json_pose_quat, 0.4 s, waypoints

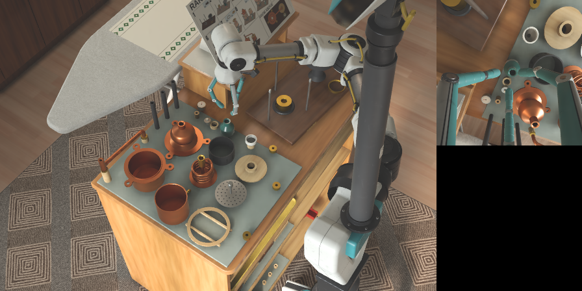R 577 -290 137, -1 1 -100, 10 99 1, 38, tips 0 -26 199, 22 13 200, -22 12 200. Base. Camera -146 678 1615, 37 -45 -81, -81 -58 -4
{"arm": {"position": [0.577, -0.290, 0.137], "rotation": [0.005, -0.051, -0.999, -0.003], "gripper": 0.038, "thumb": [0.000, -0.026, 0.199], "index": [0.022, 0.013, 0.200], "middle": [-0.022, 0.012, 0.200]}, "base": [0.000, 0.000, 0.000]}

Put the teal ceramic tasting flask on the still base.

{"arm": {"position": [0.584, -0.279, 0.064], "rotation": [-0.003, -0.057, -0.998, -0.001], "thumb": [0.000, -0.025, 0.199], "index": [0.021, 0.012, 0.200], "middle": [-0.021, 0.012, 0.200]}}
